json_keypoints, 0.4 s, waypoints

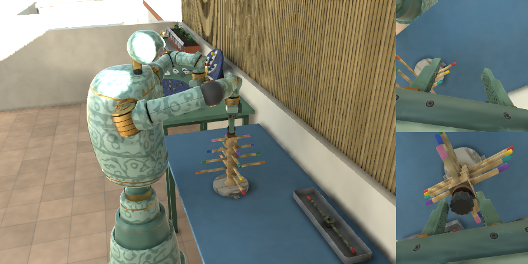R 439 79 317, -1 -2 -100, -4 100 -2, 48. L 287 317 353, 0 0 -100, 49 87 0, 70. Base. Camera 376 -1483 1058, -5 90 -44, 100 4 -3
{"right": {"points": [439.7, 81.3, 437.0, 440.2, 45.0, 317.7, 437.3, 112.5, 316.3]}, "left": {"points": [287.3, 316.9, 473.4, 309.1, 356.5, 353.4, 265.4, 277.6, 353.3]}, "base": [0.0, 0.0, 0.000]}

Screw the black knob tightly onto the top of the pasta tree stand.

{"right": {"points": [439.9, 80.7, 436.6, 465.9, 57.9, 316.8, 412.4, 99.3, 316.4]}, "left": {"points": [287.7, 317.1, 473.2, 309.3, 356.6, 353.2, 265.5, 277.8, 353.2]}}
